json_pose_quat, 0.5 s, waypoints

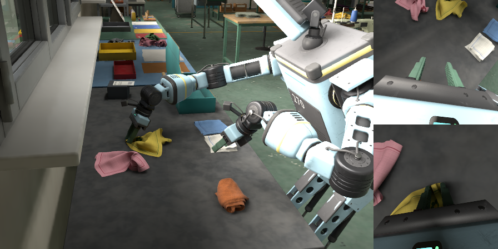R 764 -222 17, 47 8 -88, 18 -98 0, 24. L 469 143 145, 41 -52 -75, -79 -61 -1, 50. Base. Camera 792 1245 710, -17 -90 -40, -98 18 2
{"right": {"position": [0.764, -0.222, 0.017], "rotation": [0.021, -0.965, -0.087, -0.246], "gripper": 0.024}, "left": {"position": [0.469, 0.143, 0.145], "rotation": [0.154, 0.839, -0.412, 0.320], "gripper": 0.050}, "base": [0.000, 0.000, 0.000]}

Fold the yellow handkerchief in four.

{"right": {"position": [0.764, -0.223, 0.013], "rotation": [0.019, -0.966, -0.083, -0.243], "gripper": 0.018}}
